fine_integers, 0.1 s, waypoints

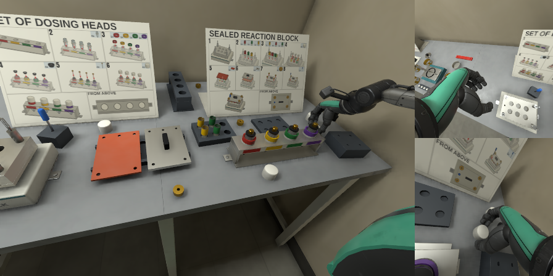R 456 -652 26, 0 0 -100, 84 -54 0, 45, tips 15 17 125, 24 77 125, 6 77 125, -10 40 66, -21 39 59. L 615 380 337, -5 -36 -93, -84 -48 23, 44, tips 15 -17 124, 21 -76 125, 4 -76 125, -12 -76 122, -28 -78 110. Base. Head -26 30. Camera 182 -40 390, 64 -38 -67, -43 -90 10
45631,-65218,2598,27588,15019,76,4474,1465,1715,12491,2409,7673,12538,591,7705,12541,-983,3976,6618,-2135,3892,5924,61549,38046,33656,24370,-13538,1884,4371,1497,-1733,12444,2115,-7611,12517,372,-7596,12524,-1245,-7631,12157,-2762,-7835,10959,0,0,0,-4524,5250

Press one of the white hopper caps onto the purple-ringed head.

45575,-65229,2693,27536,15115,67,2164,1464,3037,12491,2410,6443,12538,591,6471,12544,-987,3986,6590,-2108,3883,5895,61553,38079,33671,24402,-13511,1827,4363,1486,-1653,12462,2112,-7615,12514,369,-7601,12520,-1243,-7648,12160,-2756,-7853,10957,0,0,7,-4432,5227
